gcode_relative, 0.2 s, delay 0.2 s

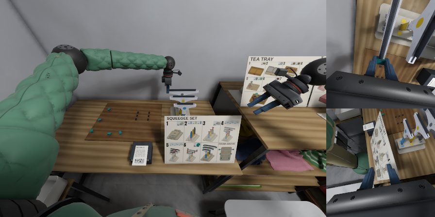R 532 -349 376, -5 61 -79, 100 9 0, 36. L 861 46 223, 0 -1 -100, -100 -9 0, 22. Base. Camera 145 4 697, 73 8 -68, 11 -99 0

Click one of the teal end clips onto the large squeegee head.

T2 G91 G1 X0.0 Y0.0 Z0.0 A0.0 B0.0 C0.0 S38.3
